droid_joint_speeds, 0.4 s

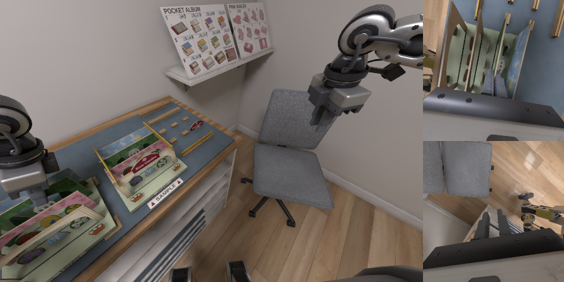R joints 115 66 -104 112 -84 101 -46, 394 -332 1050, 0 -16 -99, -100 0 0, 18. L joints 121 76 -128 124 -90 101 -4, 293 379 967, -24 28 -93, 76 65 0, 2. Torso joints 424. Base. Head -6 46. Camera 120 -8 1299, 69 -7 -72, -10 -100 0

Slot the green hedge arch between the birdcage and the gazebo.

[0.00, 0.00, 0.00, 0.00, 0.00, 0.00, 0.00, 0.84, -0.12, -0.16, -0.02, -0.05, -0.01, -0.04, 0.10, 1.00, 0.001, 0.000, 0.000, 0.000, 0.00, 0.00]
